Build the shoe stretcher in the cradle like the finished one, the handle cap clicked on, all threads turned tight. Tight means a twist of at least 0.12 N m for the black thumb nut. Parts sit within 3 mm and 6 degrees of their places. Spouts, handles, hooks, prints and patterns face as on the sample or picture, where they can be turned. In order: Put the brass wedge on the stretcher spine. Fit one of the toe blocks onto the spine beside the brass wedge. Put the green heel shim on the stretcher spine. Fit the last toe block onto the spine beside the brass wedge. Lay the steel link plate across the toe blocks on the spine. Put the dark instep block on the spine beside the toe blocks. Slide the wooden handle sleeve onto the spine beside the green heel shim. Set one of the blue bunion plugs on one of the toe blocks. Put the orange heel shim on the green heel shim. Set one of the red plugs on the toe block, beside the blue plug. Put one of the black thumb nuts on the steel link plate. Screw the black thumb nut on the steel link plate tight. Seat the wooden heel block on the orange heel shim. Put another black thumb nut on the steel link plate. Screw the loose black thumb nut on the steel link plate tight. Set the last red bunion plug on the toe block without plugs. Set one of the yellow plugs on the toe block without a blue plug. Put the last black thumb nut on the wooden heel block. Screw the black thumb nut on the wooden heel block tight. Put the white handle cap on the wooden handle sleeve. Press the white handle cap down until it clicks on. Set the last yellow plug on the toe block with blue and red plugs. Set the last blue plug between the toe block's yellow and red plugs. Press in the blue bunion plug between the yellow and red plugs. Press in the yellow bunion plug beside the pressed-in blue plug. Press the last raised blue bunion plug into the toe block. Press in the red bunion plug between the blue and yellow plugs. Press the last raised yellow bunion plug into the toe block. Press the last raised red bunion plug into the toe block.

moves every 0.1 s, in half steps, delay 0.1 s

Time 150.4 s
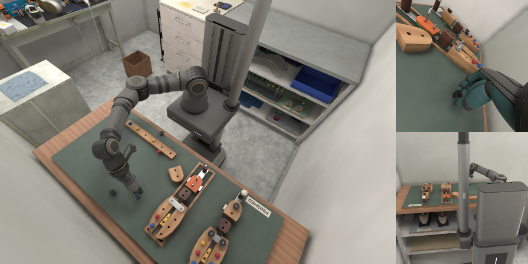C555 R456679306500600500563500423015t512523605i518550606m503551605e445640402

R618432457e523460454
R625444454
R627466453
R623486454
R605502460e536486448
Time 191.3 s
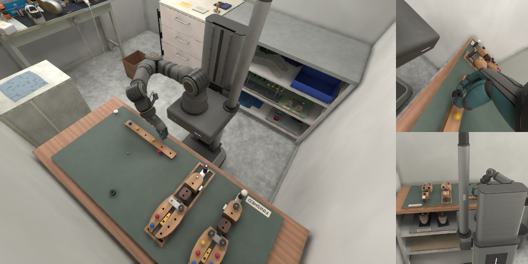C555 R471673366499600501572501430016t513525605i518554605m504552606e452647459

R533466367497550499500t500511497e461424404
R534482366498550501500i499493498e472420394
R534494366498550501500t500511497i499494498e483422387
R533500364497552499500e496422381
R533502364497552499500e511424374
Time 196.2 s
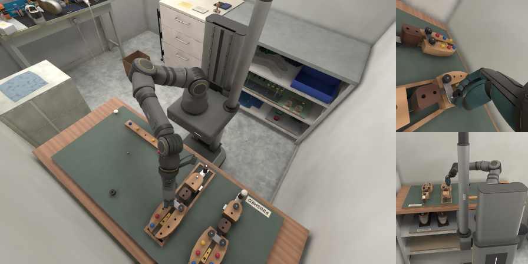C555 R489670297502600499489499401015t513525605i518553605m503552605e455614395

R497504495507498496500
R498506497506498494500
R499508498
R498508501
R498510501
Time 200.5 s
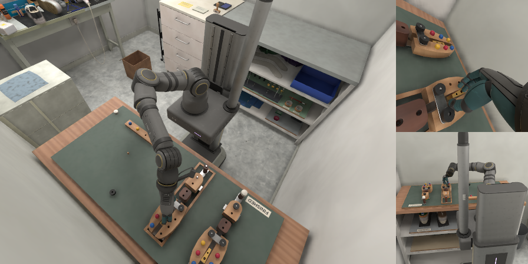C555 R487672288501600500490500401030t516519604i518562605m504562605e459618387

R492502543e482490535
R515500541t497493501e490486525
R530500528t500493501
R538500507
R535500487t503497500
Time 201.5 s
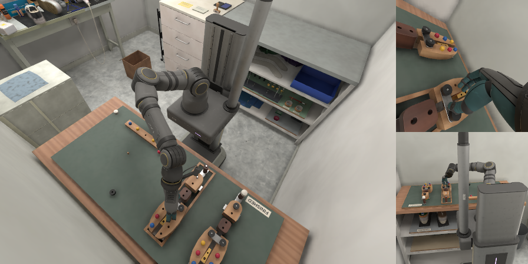C555 R491673288501600500490500401036t516513605i518562605m504562605e459617387

R455500515t495503499e480506525
R471500536t495500500e479498533
R491502544t495496500e482490535
R513500539t497494501e490486525
R529500526t499494501e500486512
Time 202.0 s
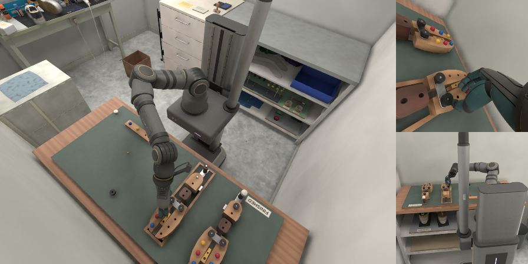C555 R484673293500600500490500401029t511520604i518562605m504562605e456617391

R538500507t501495501e509492492
R537500488t503497500e515500476
R524500470
R507498460t503500500
R483498463t502502500
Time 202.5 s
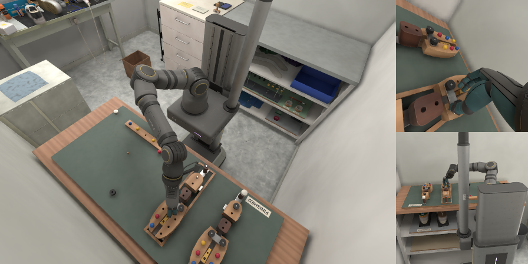C555 R492673292500600500490500400037t512513604i518562605m504562605e457616389

R468498473t501503500
R457500497t499504500
R456502517t495503500
R471502536t494499500
R491502544t495495500e481492536
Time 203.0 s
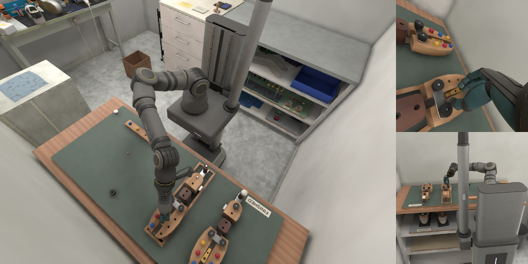C555 R484673290500600500490500401027t513522604i518562605m504562605e457617389

R515502545t497493501e488488529
R531502540t499493501e494488520
R528500525t501495501
Rt502498500
Rt502501500
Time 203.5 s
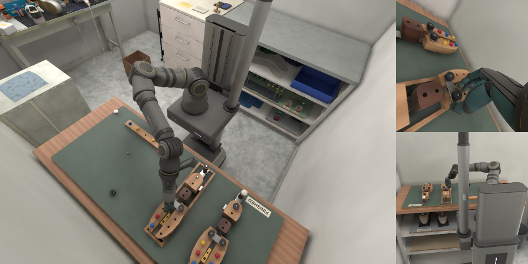C555 R489674297500600500490500401035t511514605i518562605m504562605e455615394

R498500501
hold
R494500499
R480498491
R465498482
R472498482
R491498489
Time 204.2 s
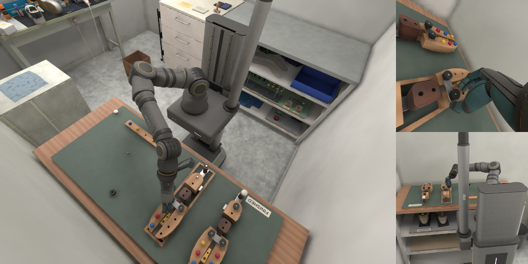C555 R486674296500600500490500400034t512516605i518562605m504562605e455616394

R514498500
R529498508
R536498500
R536498486
R525500472
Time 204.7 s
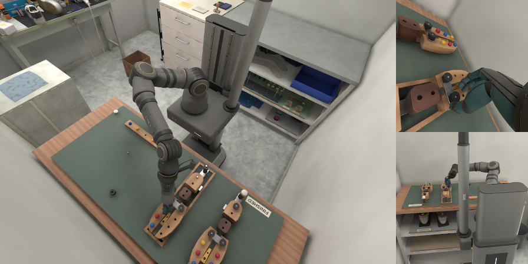C555 R488673295500600500490500401034t512515605i518562605m504562605e456615392

R508500461t502502499e514516467
R484500465e507522474
R468500473t500503499
R458500494
R458500516
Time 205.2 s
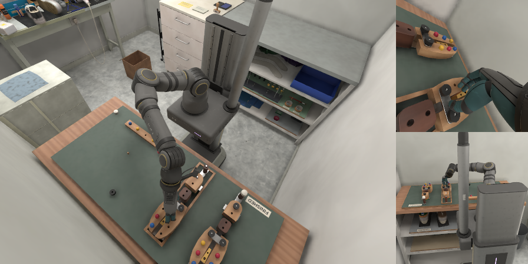C555 R490673288501600500490500400033t516516604i518562605m504562605e459618386

R471500536t496499500
R492502546t496496501
R516502547t498494501
R531502540t500494501e496486519
R525500524t501495501e498492508
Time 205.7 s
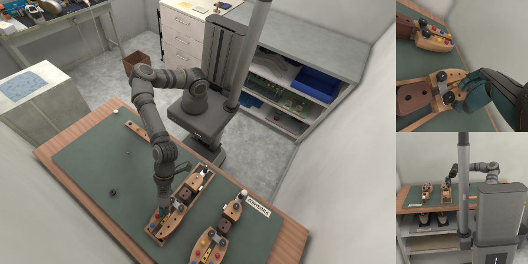C555 R485674294501600500490500401031t510519604i518562605m504562605e455616393

R512500511t502498501e499498503
Rt501500500
Rt501501500
hold
Rt501501500
hold
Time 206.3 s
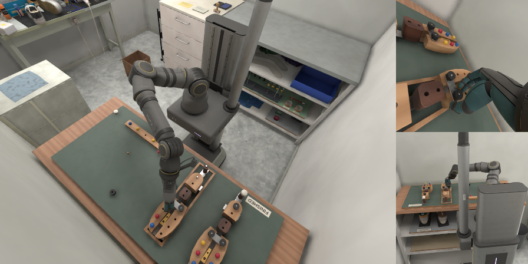C555 R489674297500600500490500401034t512515605i518562605m504562605e455615394

R500496500500490500500i500501500
R500492500500470500500t500505499i499498500m500499500
R500490500500440500500t500502500i500499500e474546507
R498494501500410500500t500502500i499500500m500500501e467580500
R498496501500392500500t500505500i500498500m500498500
R498500501500382500500t500499500i500501500m499500500
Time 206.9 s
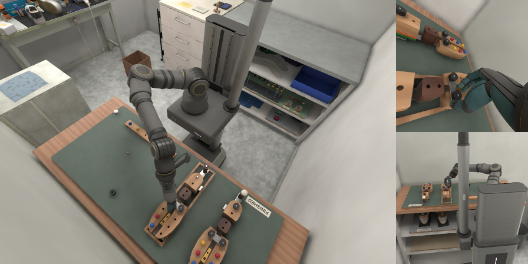C555 R489673297500600501522501402030t513518604i518561605m504561605e452622395

R498502501497390499500t500504499i500497500m500498499e512576452
R499508503497410499500t500499500i500499500m500499500
R499508503497438499500t500502500
R501504502500468500500t500506499i500497500m500498500
R500502500t501510498i500495499m500497499
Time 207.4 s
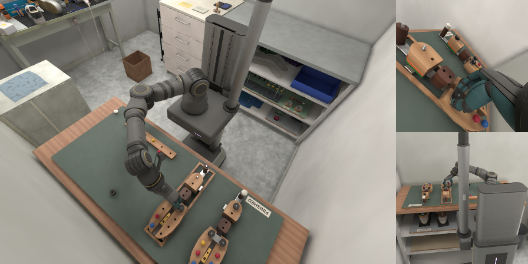C555 R489674297501600500584499446026t513521604i518559605m503560605e453638385

Rt500498500i500500501m500500501
Rt500495501i500502501m500501501
Rt499494501
Rt500498501i500495500m500496500
Ri500493500m500495500
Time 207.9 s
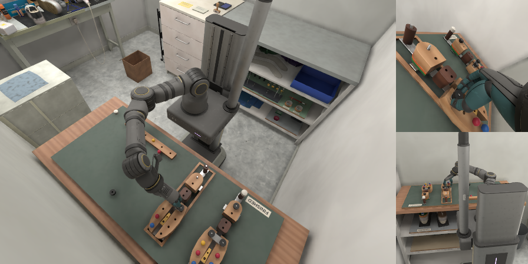C555 R489674297501600500586499448026t513520604i518559606m503558605e454638385

Rt500501500m500495500
Rt500505499i500497499m500499499
Rt501511498i500495498m500498499
Rt501517495i500491496m500496498
Rt501516496i500490497
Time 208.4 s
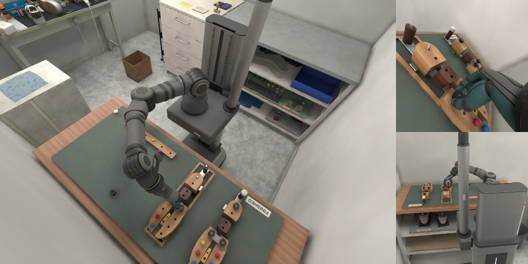C555 R489674297500600500586500448017t513523604i518552605m503553605e454638385

Rt501512497i499493498
R500498500500510500500i499493498
R499498498500530500500e487494520
R497498499500558500500t501512496i500492497
R497498499498586501500t500514496i500491497m501495499e477456549
